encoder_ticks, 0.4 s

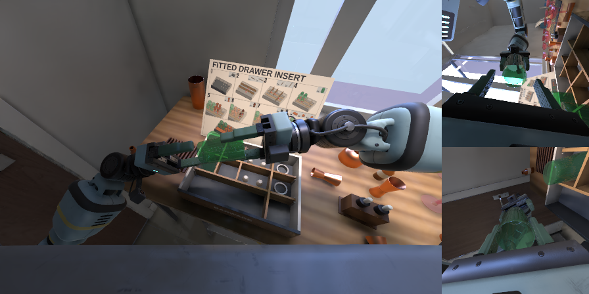R joints 113 55 -92 128 -43 20 -146, 394 -20 233, 0 97 -26, 1 -26 -97, 61. L joints 39 33 -24 121 129 -48 3, 394 57 209, 2 -96 26, 26 -25 -93, 82. Torso joints 396. Base. Head 0 52. Camera 193 0 493, 62 0 -79, 0 -100 0
3330,2674,998,3509,1556,2277,389,61,2496,2428,1777,3428,3510,1507,2087,82,396,0,0,2048,2047,2639

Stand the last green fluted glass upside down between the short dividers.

3329,2674,999,3510,1556,2276,388,51,2534,2400,1725,3436,3458,1553,2125,82,396,0,0,2048,2047,2638
